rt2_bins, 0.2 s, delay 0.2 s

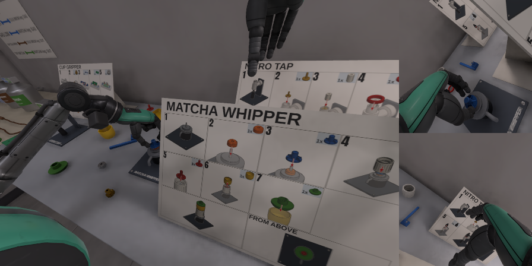R 513 45 1131, 0 0 -100, 100 0 0, 96, tips 15 -12 123, 21 106 124, 4 106 125, -13 107 122, -28 104 102. L 427 319 914, 2 -2 -100, -87 49 -3, 29, tips 15 -25 124, 24 -69 125, 6 -69 125, -10 -40 66, -22 -40 59. Base. Head 22 27. Camera 192 34 1203, 69 33 -64, 36 -93 -9

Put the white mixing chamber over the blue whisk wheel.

0 128 128 128 128 128 128 0 128 128 128 128 128 128 128 128 128 128 128 128 128 128 128 145 127 147 128 128 134 128 128 136 128 128 120 128 128 120 128 128 128 128 128 128 128 128 128 128 128 128
